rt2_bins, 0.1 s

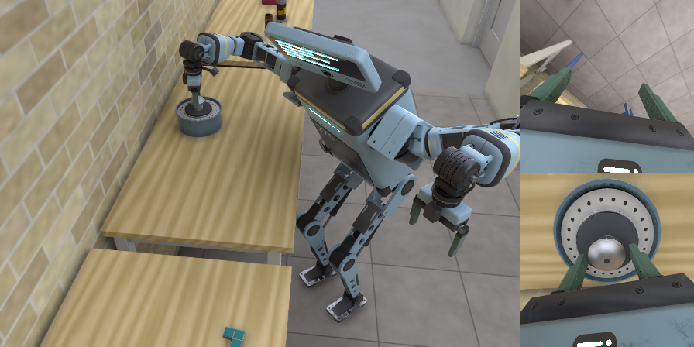R 394 -521 120, -1 0 -100, 51 86 -1, 68. L 288 557 256, 0 0 -100, 0 100 0, 110. Base. Camera 1036 963 1081, -41 -64 -65, -84 54 0

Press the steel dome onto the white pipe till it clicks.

0 127 131 138 128 128 128 58 128 128 128 128 128 128 0 128 128 128
